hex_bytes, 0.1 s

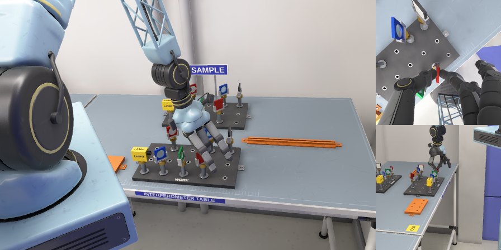R -16 611 858, 23 97 5, 54 -8 -84, 2, tips 0 -15 175, 30 95 176, 0 10 178, -30 95 176. Base. Camera 737, -5 52 85, 100 10 0

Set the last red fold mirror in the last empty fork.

800800800800800800FB8800800800800800800800800800800800800800800800
